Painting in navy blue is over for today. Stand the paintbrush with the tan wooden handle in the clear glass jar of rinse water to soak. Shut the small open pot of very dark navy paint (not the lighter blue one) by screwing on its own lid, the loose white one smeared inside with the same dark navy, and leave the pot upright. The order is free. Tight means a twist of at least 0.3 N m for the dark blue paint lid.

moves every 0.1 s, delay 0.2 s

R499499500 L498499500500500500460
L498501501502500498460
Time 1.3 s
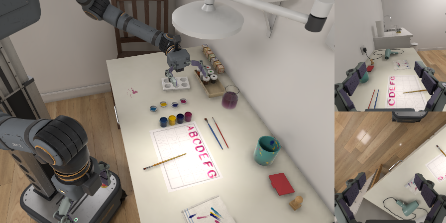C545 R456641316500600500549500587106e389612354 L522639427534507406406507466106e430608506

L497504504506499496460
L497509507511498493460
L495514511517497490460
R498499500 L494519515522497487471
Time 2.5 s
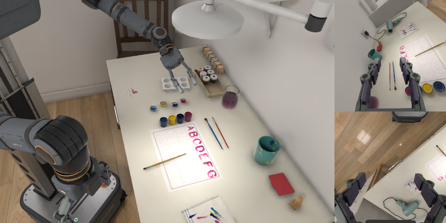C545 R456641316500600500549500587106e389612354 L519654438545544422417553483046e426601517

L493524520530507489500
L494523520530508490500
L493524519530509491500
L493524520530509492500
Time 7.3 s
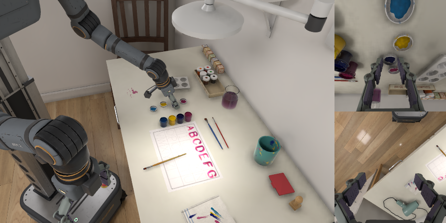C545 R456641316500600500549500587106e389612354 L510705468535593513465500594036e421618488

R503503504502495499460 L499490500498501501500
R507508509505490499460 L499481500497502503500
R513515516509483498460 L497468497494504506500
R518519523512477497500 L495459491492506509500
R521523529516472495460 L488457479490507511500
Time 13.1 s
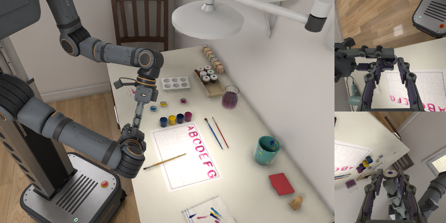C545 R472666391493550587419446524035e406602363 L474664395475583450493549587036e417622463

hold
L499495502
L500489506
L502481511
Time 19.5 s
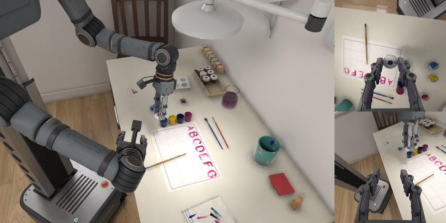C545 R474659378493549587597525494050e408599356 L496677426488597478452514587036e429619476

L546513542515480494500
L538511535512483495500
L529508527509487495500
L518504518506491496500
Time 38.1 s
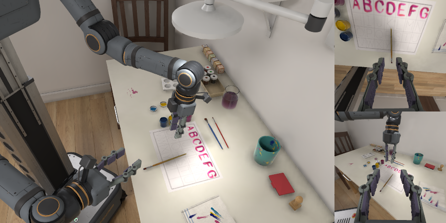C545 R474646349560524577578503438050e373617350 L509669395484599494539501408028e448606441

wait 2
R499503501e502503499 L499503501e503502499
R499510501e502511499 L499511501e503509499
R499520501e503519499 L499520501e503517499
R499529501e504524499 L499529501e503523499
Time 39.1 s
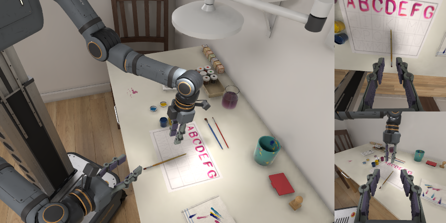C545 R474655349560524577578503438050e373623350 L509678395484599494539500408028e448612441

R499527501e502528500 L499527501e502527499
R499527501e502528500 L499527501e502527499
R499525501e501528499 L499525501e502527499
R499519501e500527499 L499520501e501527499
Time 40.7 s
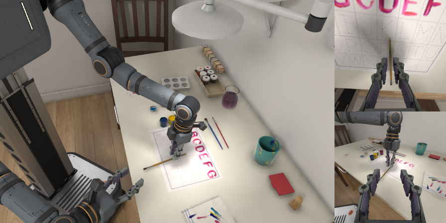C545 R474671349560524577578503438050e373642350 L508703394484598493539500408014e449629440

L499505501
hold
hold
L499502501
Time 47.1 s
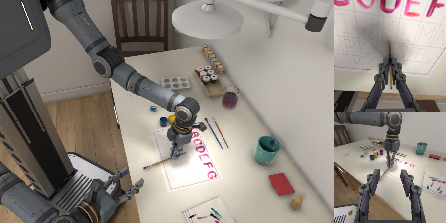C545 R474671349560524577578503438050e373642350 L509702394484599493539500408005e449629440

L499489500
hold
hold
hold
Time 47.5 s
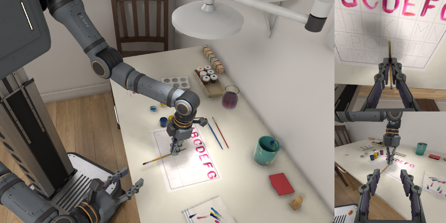C545 R474671349560524577578503438050e373642350 L508697394484599493539500408005e448630440

hold
L500488501500502497500
L502477503501503494500
L510464510501506488500
L518456519502508484500
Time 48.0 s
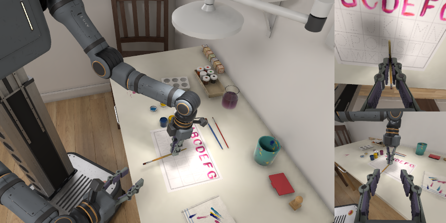C545 R474671349560524577578503438050e373642350 L509696394485599493539500408005e448630440

L531455530503509481500
L540458539504510479500
L547463546505510479500
L551466549506511478500
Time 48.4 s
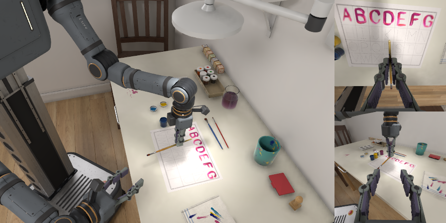C545 R474671349560523577578503438050e373642350 L513684398499600495532495405005e444634443

L553468550507510478500
L553470550507510478500
L553471551508510478500
L553471551508510478500
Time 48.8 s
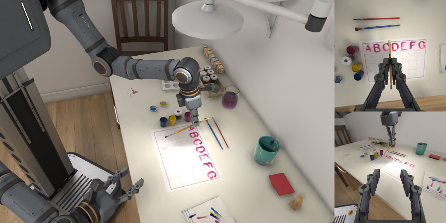C545 R474671349560524577578503438050e373642350 L529673412522598499519494402005e446635451

L552472551509510478500
L553473551509509478500
L553474551510508479500
L553475551510508479500
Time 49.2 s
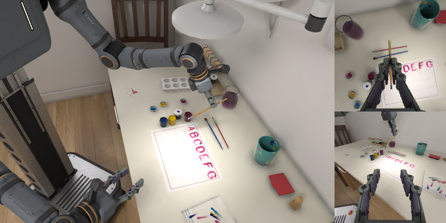C545 R474671349560524577578503438050e373642350 L546665428544590503508499400005e451634462

L554476551511508479500
L553478551511508479500
R499499500 L550481549511507480500
L545485545510506481500
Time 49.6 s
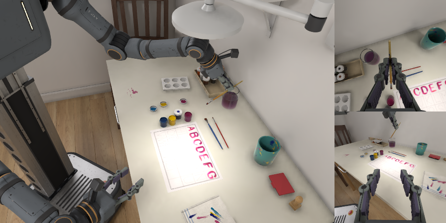C545 R474671349560524577578503438050e373642350 L563657444563577507499509400005e455631472

L536489536509504485500
L526492526507503488500
L515494515
hold
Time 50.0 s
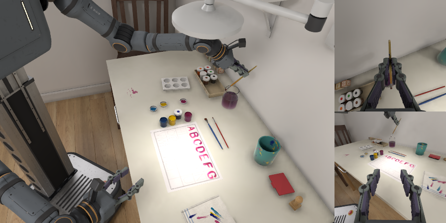C545 R474671349560524577578503438050e373642350 L579652458578562509495520402005e458627479

hold
hold
hold
hold
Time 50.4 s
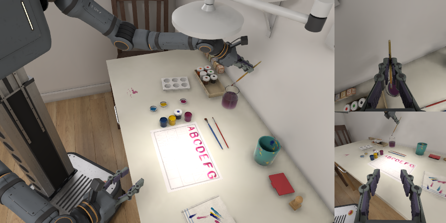C545 R474671349560524577578503438050e373642350 L583651462581557510495524403005e459626480

hold
L498499500
L498499499
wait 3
L497507501
L496517501
L494533503500500499500
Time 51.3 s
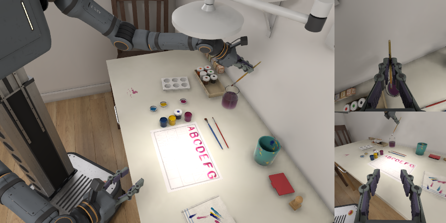C545 R474671349560524577578503438050e373642350 L583651462581557510495524403005e459626480

L493542503
L492548504
L492546503
L493538502
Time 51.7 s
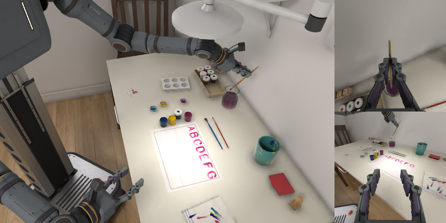C545 R474671349560524577578503438050e373642350 L582660462582557510495524403005e457628480

L493529502
L494521502
L495516502
L496510501
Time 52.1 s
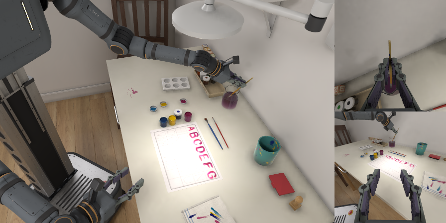C545 R474671349560524577578503438050e373642350 L580673463582556510496524403005e455630478

hold
hold
hold
L499498500
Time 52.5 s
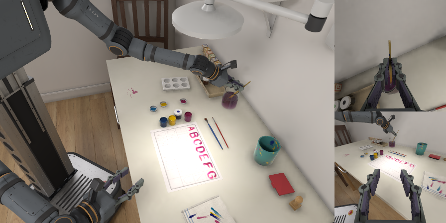C545 R474671349560524577578503438050e373642350 L579678464582556510496524403005e455631477

hold
L499498500500500500524
hold
hold
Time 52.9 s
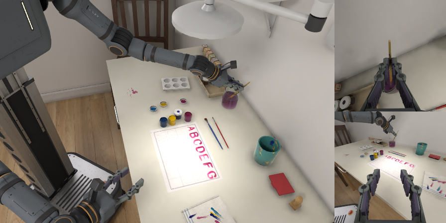C545 R474671349560524577578503438050e373642350 L579678464582556510496524403005e455631477

hold
hold
hold
L495495500
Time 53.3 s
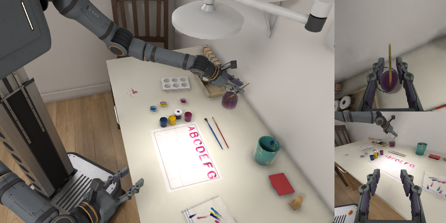C545 R474671349560524577578503438050e373642349 L579678464582557510495524403030e455631477

L488489499
L479478497
L471466496
L468457495
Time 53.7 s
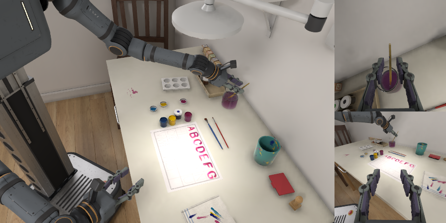C545 R474671349560524577578503438050e373642349 L579677464582557510495524403030e454631478

L468452496
L473456496
L479464497
L486475498
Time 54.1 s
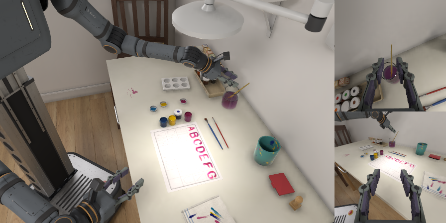C545 R474671349560524577578503438050e373642349 L569665462582556510496524403030e447634487

hold
hold
hold
hold
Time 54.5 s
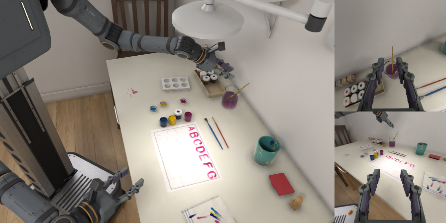C545 R474671349560524577578503438050e373641349 L564656462582556510495524403030e445633492

hold
hold
hold
L499498500
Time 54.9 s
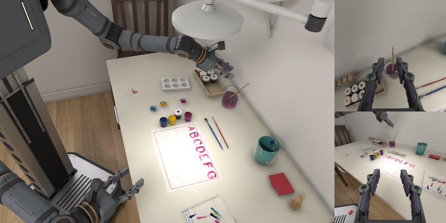C545 R474671349560524577578503438050e373641349 L564656462582557510495524403030e445633492

hold
hold
hold
L498498500
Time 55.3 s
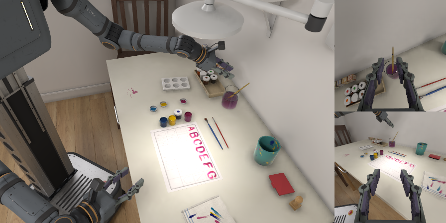C545 R474671349560524577578503438050e373642349 L564656462582557510495524403030e445633492

hold
hold
hold
hold
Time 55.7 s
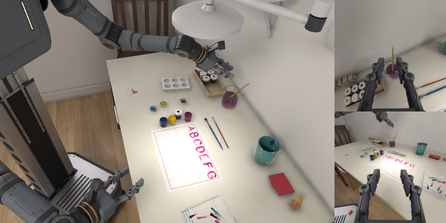C545 R474671349560524577578503438050e373642349 L564656462582557510495524403030e445633492

hold
hold
hold
hold
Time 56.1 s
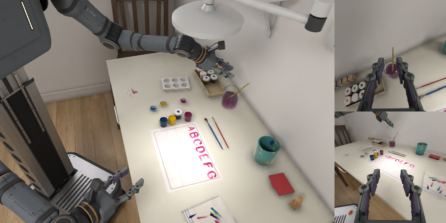C545 R474671349560524577578503438050e373642349 L564656462582557510495524403030e445633492

hold
hold
hold
hold
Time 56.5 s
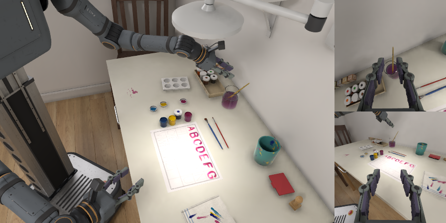C545 R474671349560524577578503438050e373642349 L564656462582557510495524403030e445633492

done
